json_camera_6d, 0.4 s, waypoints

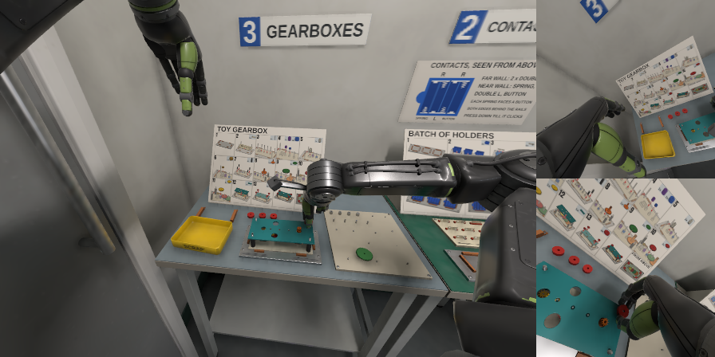R 118 122 564, 2 87 48, 17 -48 86, 16, tips 15 31 124, 24 62 125, 6 63 124, -10 40 58, -21 40 53. L -139 -143 367, 0 87 49, 10 49 -87, 96, tips 15 12 123, 21 -106 124, 4 -106 125, -13 -107 122, -28 -104 102. Base. Camera 445, 0 -87 -50
{"right": {"position": [0.118, 0.122, 0.564], "rotation": [-0.984, -0.063, 0.164, 0.174, -0.481, 0.859], "gripper": 0.016, "thumb": [0.015, 0.031, 0.124], "index": [0.024, 0.062, 0.125], "middle": [0.006, 0.063, 0.124], "ring": [-0.010, 0.040, 0.058], "little": [-0.021, 0.040, 0.053]}, "left": {"position": [-0.139, -0.143, 0.367], "rotation": [0.995, -0.047, 0.083, 0.096, 0.488, -0.868], "gripper": 0.096, "thumb": [0.015, 0.012, 0.123], "index": [0.021, -0.106, 0.124], "middle": [0.004, -0.106, 0.125], "ring": [-0.013, -0.107, 0.122], "little": [-0.028, -0.104, 0.102]}, "base": [0.000, 0.000, 0.000]}

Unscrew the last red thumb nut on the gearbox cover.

{"right": {"position": [0.117, 0.126, 0.564], "rotation": [-0.821, 0.291, -0.492, -0.571, -0.379, 0.728], "gripper": 0.002, "thumb": [0.016, 0.047, 0.119], "index": [0.023, 0.053, 0.122], "middle": [0.006, 0.056, 0.122], "ring": [-0.010, 0.041, 0.057], "little": [-0.021, 0.041, 0.052]}, "left": {"position": [-0.139, -0.143, 0.367], "rotation": [0.995, -0.048, 0.083, 0.096, 0.487, -0.868], "gripper": 0.096, "thumb": [0.015, 0.012, 0.123], "index": [0.021, -0.106, 0.124], "middle": [0.004, -0.106, 0.125], "ring": [-0.013, -0.107, 0.122], "little": [-0.028, -0.104, 0.102]}, "base": [0.000, 0.000, 0.001]}
